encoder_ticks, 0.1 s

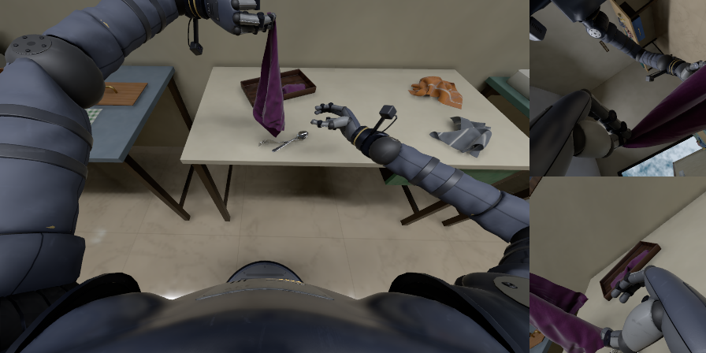R joints 38 62 -54 111 3 -12 147, 591 -170 1027, 35 92 -19, 93 -36 -1, 45, tips 15 17 124, 23 77 126, 6 77 125, -10 40 66, -21 39 60. L joints 101 17 -99 39 7 90 8, 633 -8 1255, 27 -96 -10, 96 27 0, 0, tips 13 -44 124, 25 -46 124, 7 -52 127, -10 -43 56, -22 -42 51. Torso joints 703. Base. Head 0 57. Camera 120 0 1401, 54 0 -84, 0 -100 0
2478,2752,1433,3310,2077,1914,3725,45,15,17,124,23,77,126,6,77,125,-10,40,66,-21,39,60,3196,2237,918,2487,2127,3074,2137,0,13,-44,124,25,-46,124,7,-52,127,-10,-43,56,-22,-42,51,703,0,0,2048,2048,2700

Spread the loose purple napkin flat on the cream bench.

2520,2767,1388,3274,2104,1996,3715,45,15,17,124,23,77,126,6,77,125,-10,40,66,-20,39,59,3196,2243,922,2502,2126,3092,2135,0,19,-72,111,19,-34,118,4,-35,117,-10,-44,56,-21,-42,51,703,0,0,2048,2048,2700
